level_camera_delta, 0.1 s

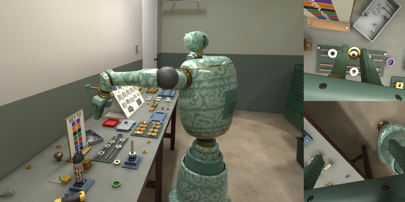R 346 359 1744, -1 100 0, 79 1 -61, 110. L -269 371 919, -34 93 13, 33 -1 94, 20. Base. Camera 558, 0 30 95, 100 0 0

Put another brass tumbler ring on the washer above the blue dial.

R500500500500500500500 L504501486499502500480 B500500500
